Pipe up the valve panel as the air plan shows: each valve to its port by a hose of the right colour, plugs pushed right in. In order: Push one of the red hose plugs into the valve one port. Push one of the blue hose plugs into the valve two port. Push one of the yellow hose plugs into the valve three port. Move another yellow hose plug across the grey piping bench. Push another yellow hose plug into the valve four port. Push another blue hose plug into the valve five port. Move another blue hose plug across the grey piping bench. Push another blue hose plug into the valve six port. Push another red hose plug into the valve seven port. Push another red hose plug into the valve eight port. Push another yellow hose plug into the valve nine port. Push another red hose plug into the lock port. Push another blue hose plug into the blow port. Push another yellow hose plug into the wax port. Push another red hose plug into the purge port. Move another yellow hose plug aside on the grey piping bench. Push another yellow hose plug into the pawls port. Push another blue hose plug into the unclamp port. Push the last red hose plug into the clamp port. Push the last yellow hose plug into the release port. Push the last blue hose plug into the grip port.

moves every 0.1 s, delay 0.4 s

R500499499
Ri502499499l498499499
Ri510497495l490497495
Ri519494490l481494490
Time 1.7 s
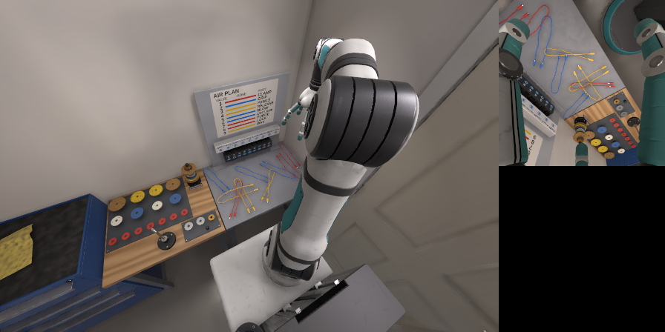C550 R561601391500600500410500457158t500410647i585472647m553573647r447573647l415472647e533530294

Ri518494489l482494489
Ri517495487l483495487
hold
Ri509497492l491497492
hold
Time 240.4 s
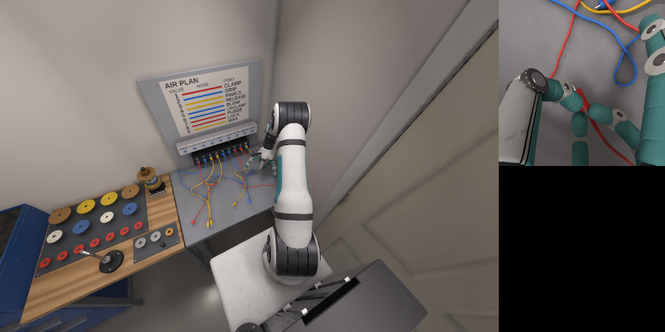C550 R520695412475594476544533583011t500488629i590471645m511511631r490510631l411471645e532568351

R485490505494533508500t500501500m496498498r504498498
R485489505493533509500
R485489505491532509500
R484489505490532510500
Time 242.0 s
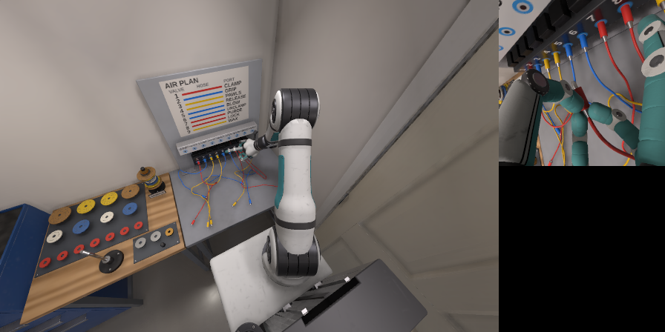C550 R489676426436568535527563427010t500489629i589471646m510511632r490509631l411471645e529554340

R492497512499505504500
R496498508
R498498503
hold
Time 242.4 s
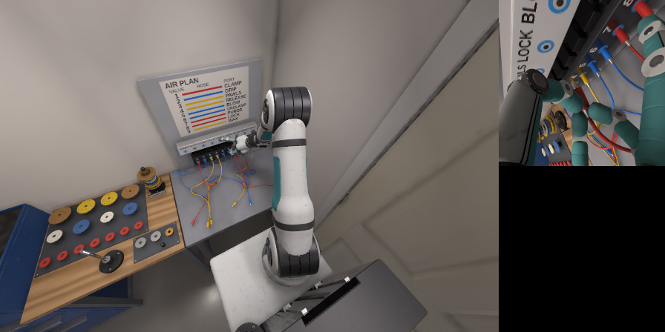C550 R478670434437563546491552415010t500489629i589471646m510511632r490509631l411471645e523554339

hold
hold
hold
hold
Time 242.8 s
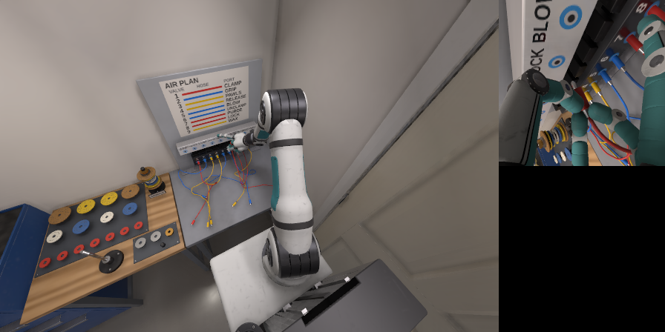C550 R476670437437561547487552415010t500489629i589471646m510511632r490509631l411471645e523555340

R499498504
R497497508
R497497509
R497497508
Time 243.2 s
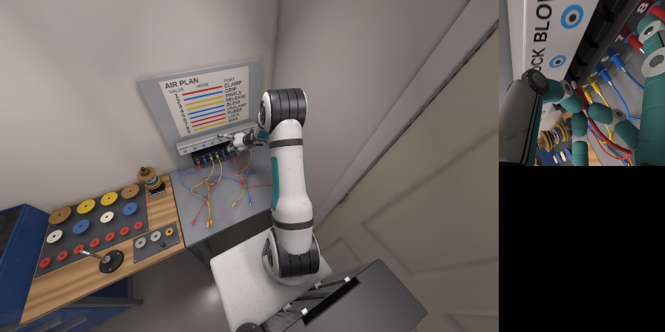C550 R476670437437561547487552415010t500489629i589471646m510511632r490509631l411471645e523555340

R497498507
R497499506
R497499505
R498498506
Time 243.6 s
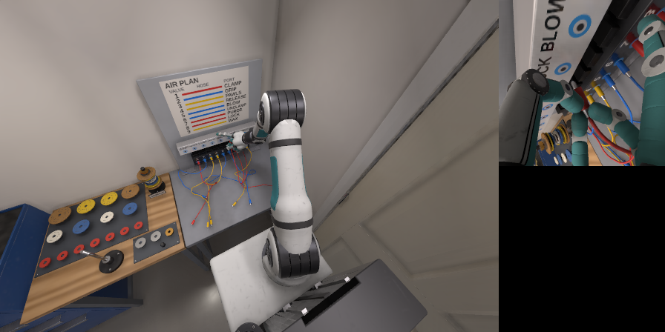C550 R475669441437561547487552415010t500489629i589471646m510511632r490509631l411471645e522556342

R502498505
R505498503t500501501m496497498r504498498
R506497504t500501500
R506496505
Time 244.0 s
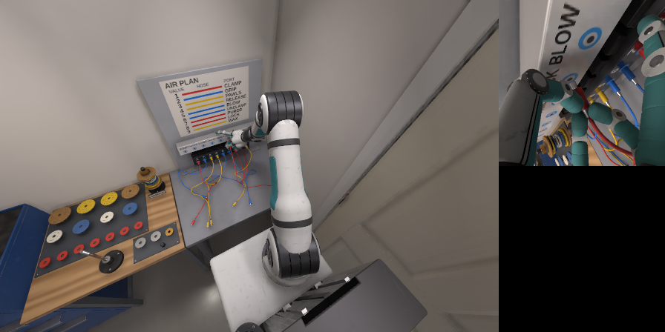C550 R474669443437561547487552415010t500489629i589471646m510511632r490509631l411471645e521558343

Rt500501500m495497497r505496497
Rt500501500
hold
hold
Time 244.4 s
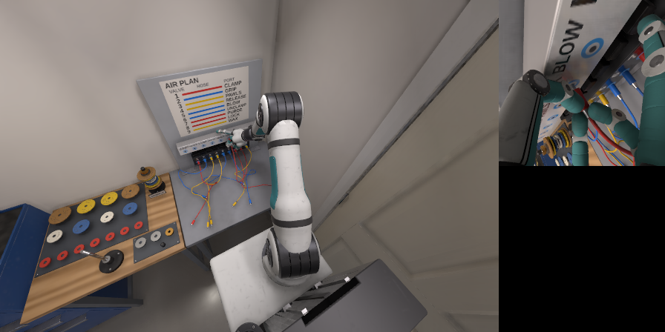C550 R475669445437561547487552415010t500490629i589471646m510510632r490511632l411471645e522558344

hold
hold
hold
hold
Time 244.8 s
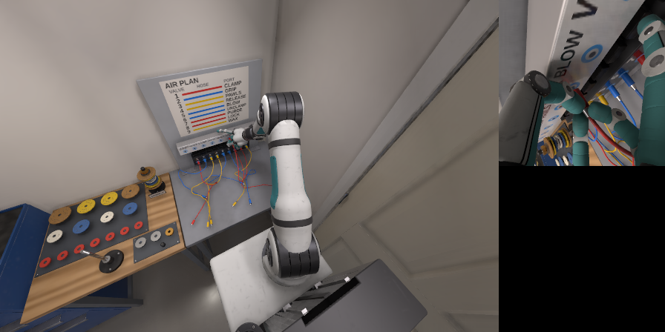C550 R476668446437561547487552415009t500491629i589471646m510510632r490511633l411471645e522558344

hold
hold
hold
hold
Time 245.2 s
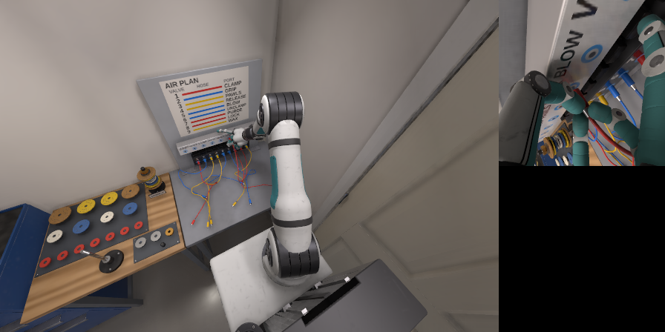C550 R476668446437561547487552415009t500491629i589471646m510510632r490511633l411471645e522558344

hold
Rt500501499i501500499m494496496r506494496
R500499502t500503498m493495495r507493495
R499499504t500503498m493495495r507493494
R498498506m492495495r507493494
R498498507t500502499
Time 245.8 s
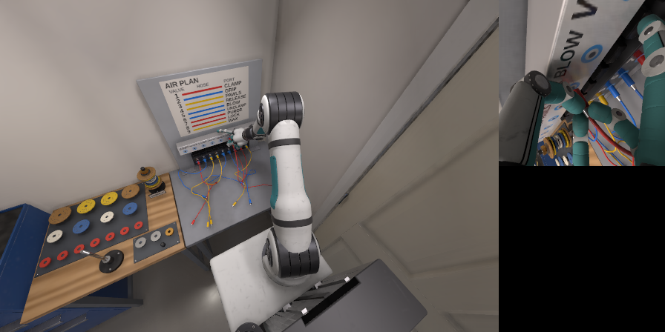C550 R476668446437561547487552415009t500491629i589471646m510510632r490511633l411471645e522558344

R497498508501500500500
R497498508i499500500r507492494
R496497509m492495495
Rt500500501
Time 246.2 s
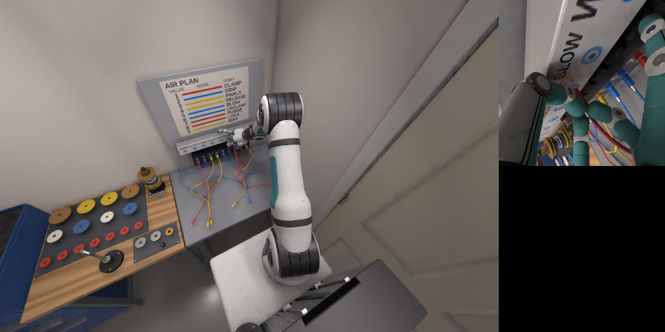C550 R475668447437562547487552415007t500494627i589471645m511509632r491511633l411471645e522559345

hold
hold
Rr508491493
R498498506t500498502m493495497r507492494
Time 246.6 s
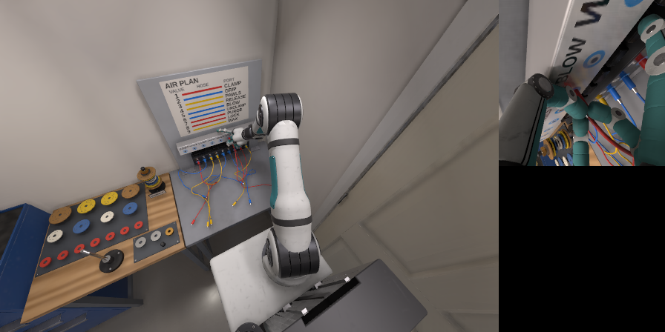C550 R475669448437562547488552415006t500496626i589471645m510509631r490511633l411471645e522560346

R500498502t500497503m494496498r507493495
R501498499t500496503m495497498r506494495
R502498497t500496503r506495496
R502498495t500497503i501500500m495498498
R503498493m495499498l499500500
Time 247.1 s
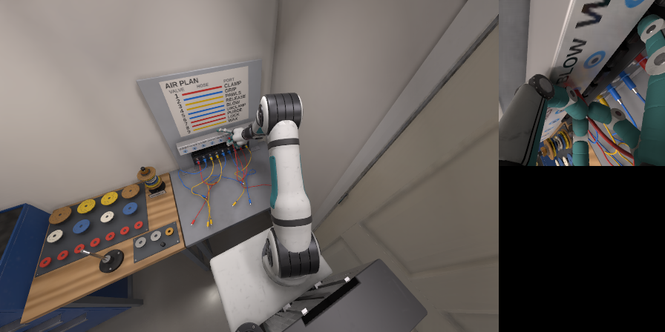C550 R475668447437561547488552415005t500496627i588471645m510509632r490511634l411471645e522559345

R504498492t500498502i502499499l498499499
R504498493t500499501i503499499r505498497l497499499
R504498495i504499498l497499498
Ri504499498r504499498l497499498
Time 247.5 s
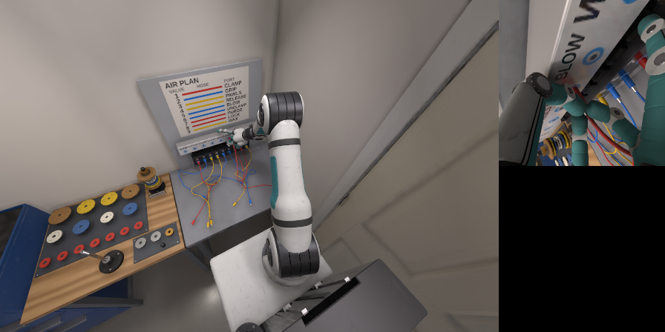C550 R476668445437561547487552416005t500493629i589471645m509507632r491508633l410471645e523558343

Rm497500499l497499498
Ri503499499l497499499
hold
Ri502500499l498500499
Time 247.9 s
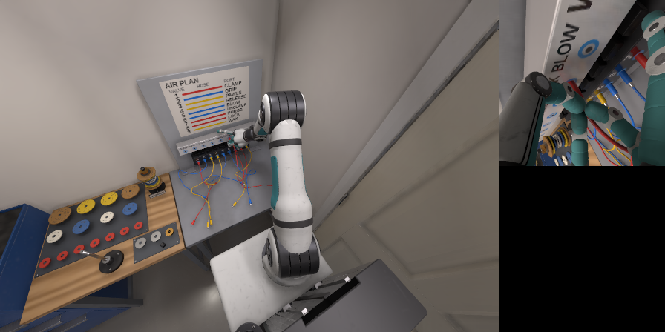C550 R477668444437561547487552416004t500492630i593470643m508507632r491507633l408470643e523557342

hold
R502499497t500499501i502499499m498501499r503500498l498499499
R503498495t500493502i508497495m501506500r500505499l492497495
R506497492t500486502i512496491m505511500r496511499l486495490
R508495490t500486501i513496489m506512500r494512500
R509494488l491497493
R510493486m503504501
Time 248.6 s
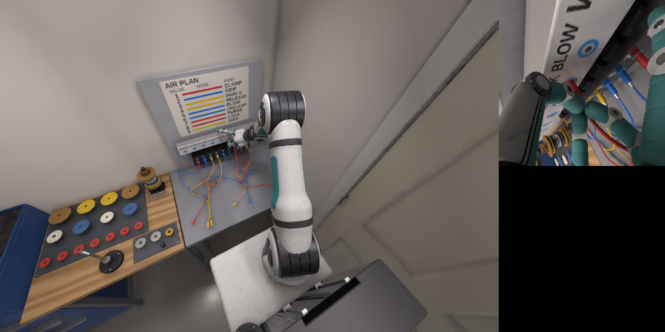C550 R477668443437561547487552416005t500491631i598468641m508507632r492507633l402468641e523557342

R513492480
R517489474
R518486466498500500500
R516484457495500499500
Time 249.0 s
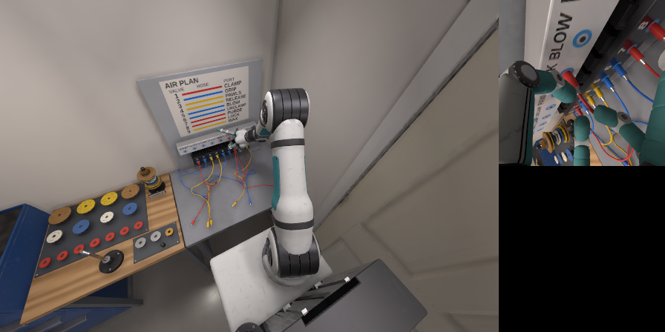C550 R480666439437561548487552416031t500476632i611464630m514519632r487519632l389464631e525553339

R507486452494498497500
R492489452493495496500
R478495454492491496500
R470501458491488495500
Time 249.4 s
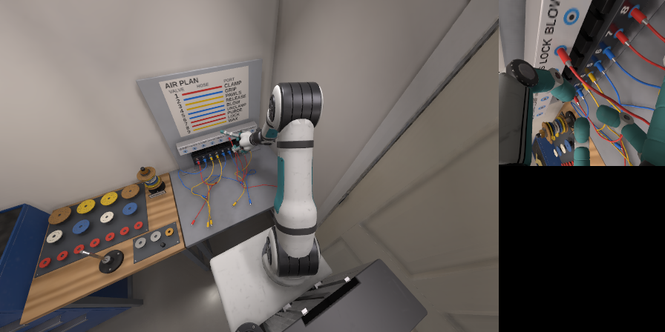C550 R486662428437562547487552415033t500476632i613464629m515519633r486520632l389464631e527547331

R466507462491487493500
R465513465491486491500
R467521468490486490500
R471530474490488490500
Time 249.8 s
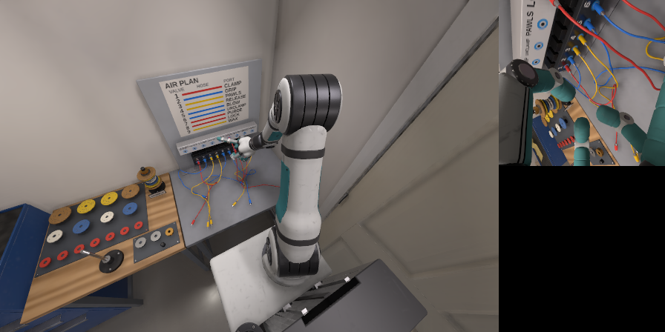C550 R481658405437570534498542409033t500476632i613464629m515519633r486520632l389464631e525537317

R475538481491489489500
R479543488492490488500
R483546495493492489500
R487548500494494490500
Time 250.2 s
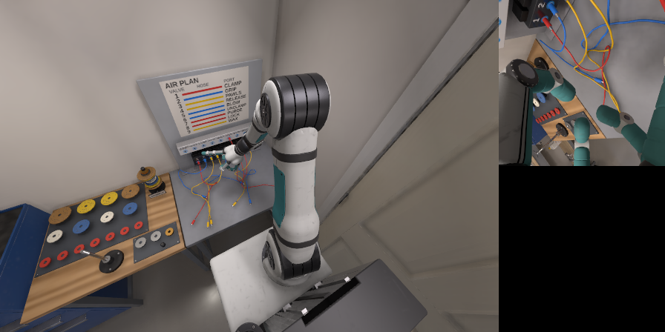C550 R468664392442580513519529406033t500476632i613464629m515519633r486520632l389464631e519538317

R491544503496496491500
R494538504497497493500
R498530504498499495500
R501523504499500497500
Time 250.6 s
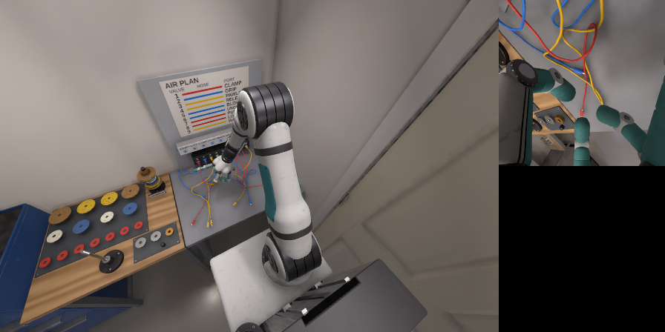C550 R457687386458590492538510408033t500476632i613464629m515519633r486520632l389464631e506552333

R503517504500500498500
R504514504
R504510503
R503506502
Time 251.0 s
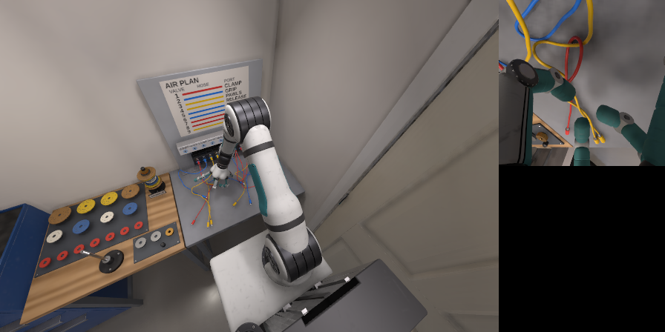C550 R455703387468594486541501409033t500476632i613464629m515519633r486520632l389464631e500563342

R501503496
R497501485
R495499477500500500500
R494499475
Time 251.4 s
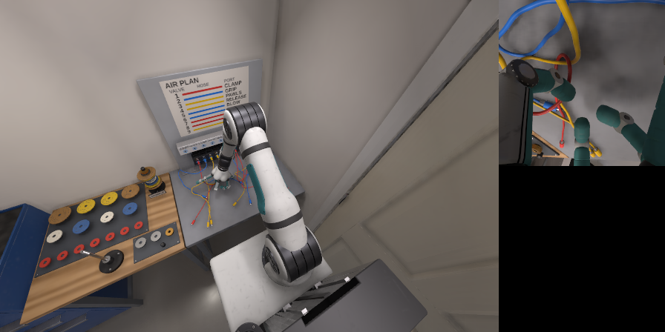C550 R456709389469594486542500409033t500476632i613464629m515519633r486520632l389464631e499566344

R494499476
R495499476
R494499477
R494499478
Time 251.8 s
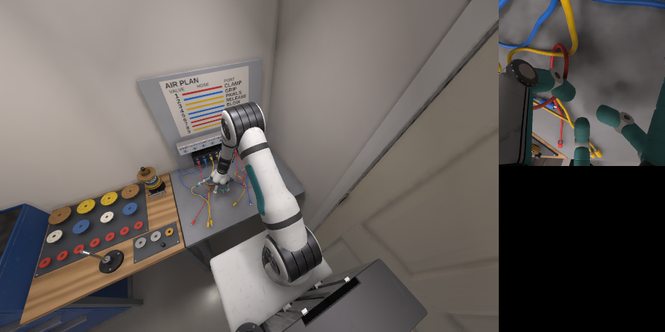C550 R454710382469594486541500409033t500476632i613463628m515519633r486520632l389464631e497564341

R494499480
R494499481
R493499482
R491499484
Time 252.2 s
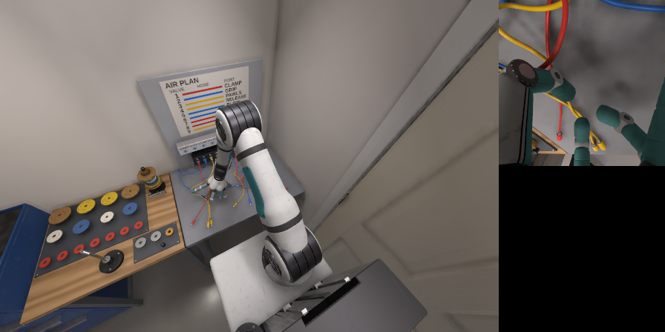C550 R451710372469594486541500409033t500476632i613463628m515519633r486520632l389464631e494561337

R490499486
R490499487
R493495490
R498489496
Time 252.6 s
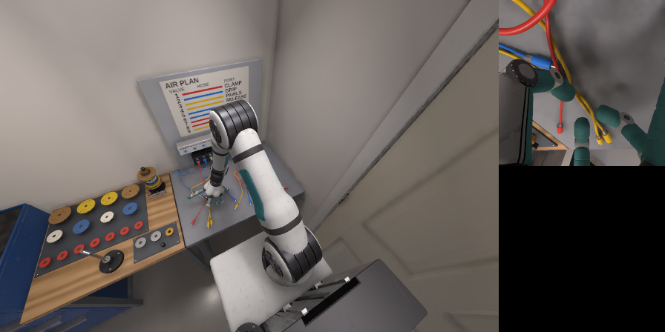C550 R447710364469594486541500409033t500476632i613463628m515519633r486520632l389464631e491560334

R500484499
R501482500
R501485500
hold
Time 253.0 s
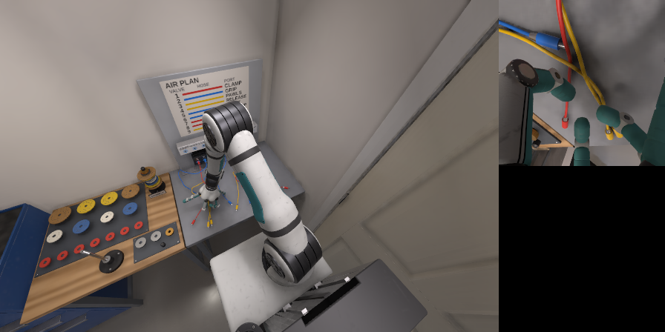C550 R443709360469594486541500409033t500476632i613463628m515519633r486520632l389464631e490559332

hold
hold
R502499499
R504499500500497501500
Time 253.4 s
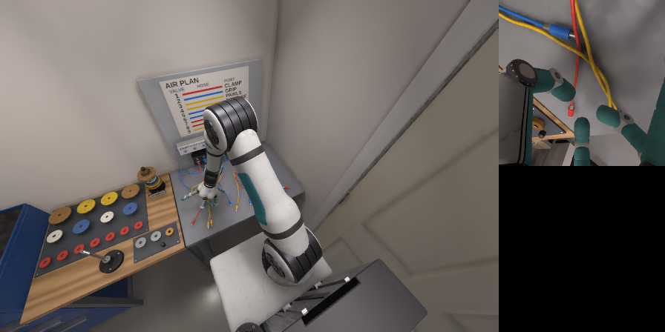C550 R443702360469594486541500409033t500476632i613463628m515519633r486520632l389464631e492554328

R508499503502492501500
R512499505504483502500
R516498506505473503500
R516498507506467503500
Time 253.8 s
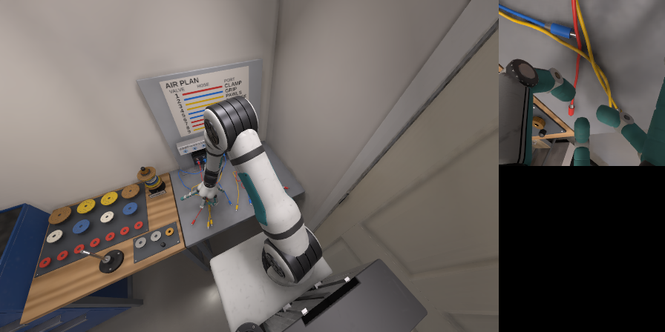C550 R443702360469594486542500409033t500476632i613463628m515519633r486520632l389464631e492554329

R515499507507464504500
R513499506506463505500
R513499505506463505500
R512499505506463505500
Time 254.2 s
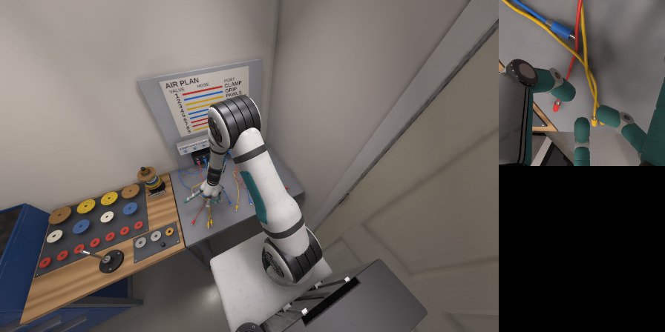C550 R448702362471594482568507427033t500476632i613463628m515519633r486520632l389464631e495555331

R511499504505462505500
R511499504504462505500
R511498505504462505500
R511498505503462505500
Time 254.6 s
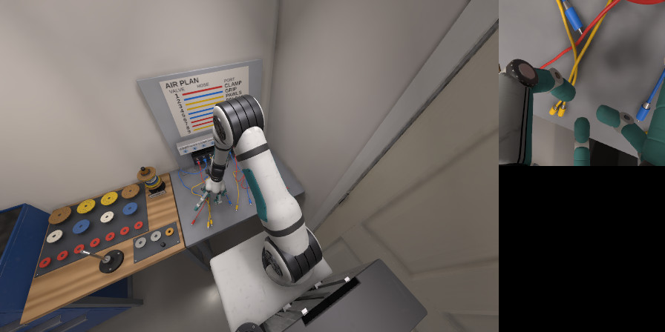C550 R454702365476594476596518477033t500476632i613463628m515519633r486520632l389464631e496556333

R510499504502462506500
R510499504502462506500
R511499504502462505500
R511498504500462505500
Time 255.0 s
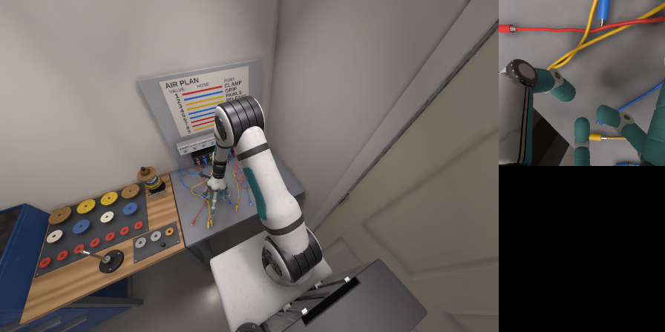C550 R459702366485594471590526536033t500476632i613464628m515519633r486520632l389464631e496558335

R511498505499462506500
R512498505498462506500
R513498505498462505500
R514500506497463504500
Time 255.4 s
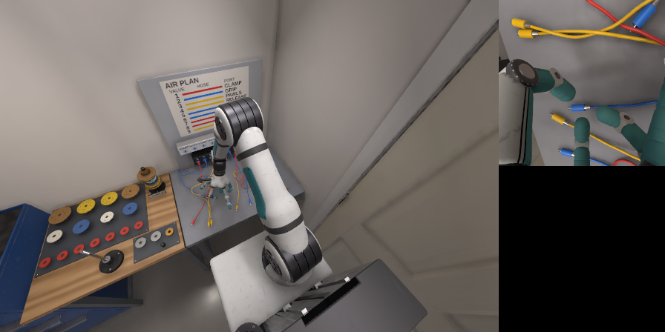C550 R463701368495594467552530580033t500476632i613464628m515519633r486520632l389464631e496560337

R515501507495465504500
R513504506495472503500
R509508503497484502500
R504508500499493501500
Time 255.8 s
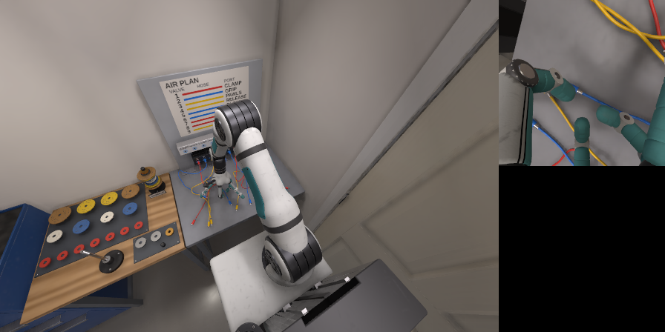C550 R469701371507593465496535594033t500476632i613464628m515519633r486520632l389464631e495562338

R502504499
hold
hold
hold
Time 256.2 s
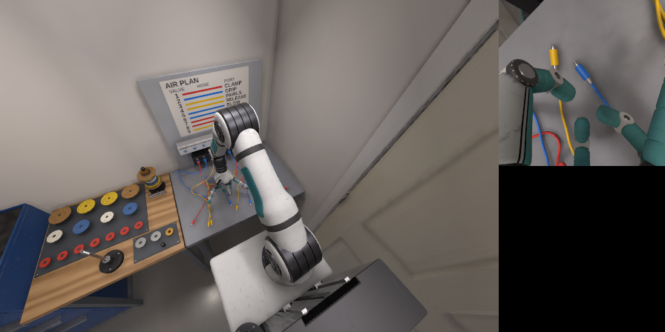C550 R474704372516592464463540584033t500476632i613464628m515519633r486520632l389464631e494566341

hold
R501499500
R502499501
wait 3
R502504495499499500500
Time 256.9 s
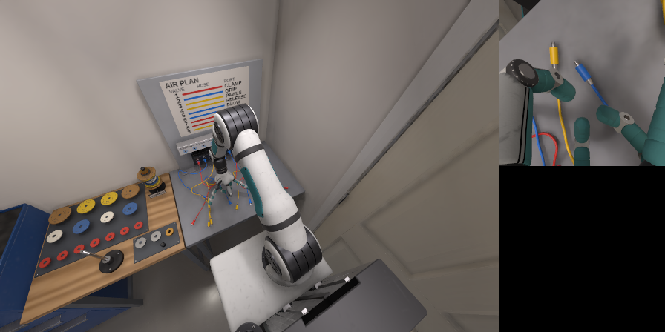C550 R473704372516592464462540584033t500476632i613464628m515519633r486520632l389464631e494566341

R502508490
R502512486500498500500
R503515484
R504515485500498500500
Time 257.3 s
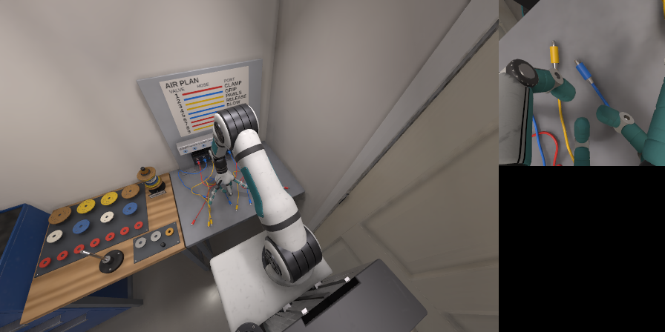C550 R474705372516592463462540583033t500476632i613464628m515519633r486520632l389464631e494566341

R503512489
R502510494500499500500
R501509498
R501507500
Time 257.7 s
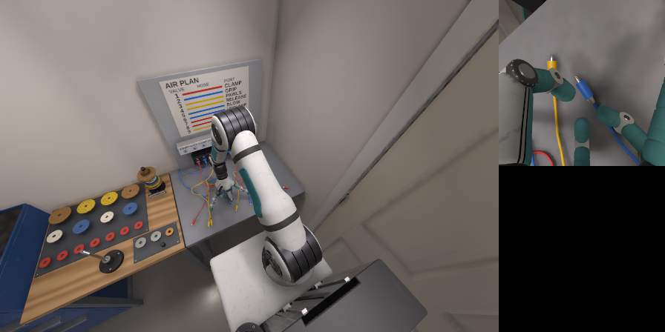C550 R475712366518591464459540582033t500476632i613464628m515519633r486520632l389464631e491568341

R501504499
hold
Rr500501501
Rm500502500
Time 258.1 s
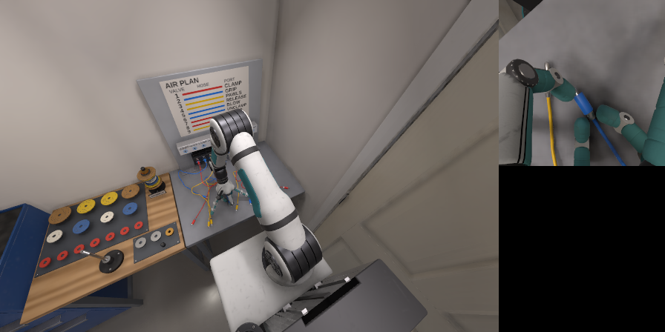C550 R475716364518591464459541582032t500476632i613464628m515519633r486519632l389464631e490571342

hold
Rt500502501m499500501r501500501
Rt500505501m497497501r503497501
Rt500508500m495494501r505494500
Rt500510500m493492500r507492500
Rt500505500m497496500r504496500
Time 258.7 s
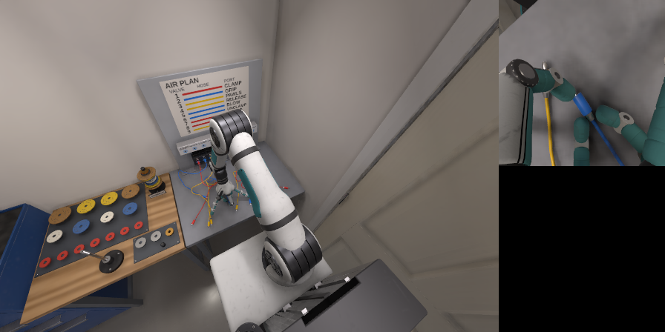C550 R474716365518592465459540582032t500476633i613464628m514519632r486519632l389464631e490571342

Rt500505499m499500499r500500499
Rt500501499i499500501m498499498r502499498l499500499
Rt500502498i497501503m497497497r503498497l502501502
Rt500501498i495501504l505502504
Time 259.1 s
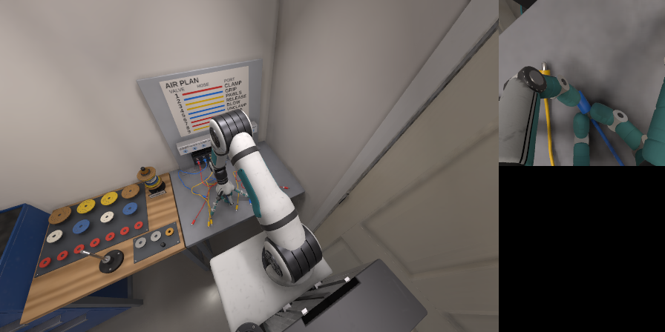C550 R474716364518592464459540582016t500485633i613464628m510513634r490513634l389464631e490571342

Ri494502505l506502505
R501500500i494502505l505502504
Ri494502504l506502505
Ri494502504l506502504
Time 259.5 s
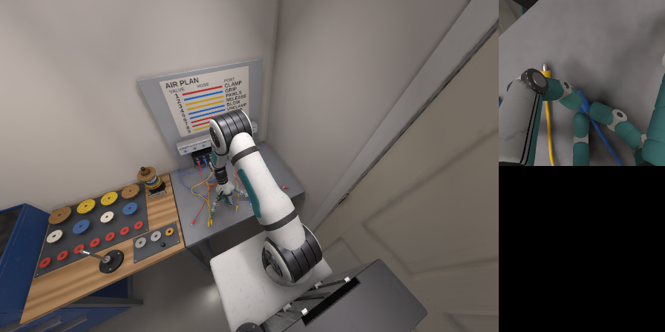C550 R475716364518591464459540582013t500488631i610464631m510511633r490512632l391465633e490571343

Ri494502504l504501503
hold
R501497499i497501502l502500501
R501493499i497501502l501500500
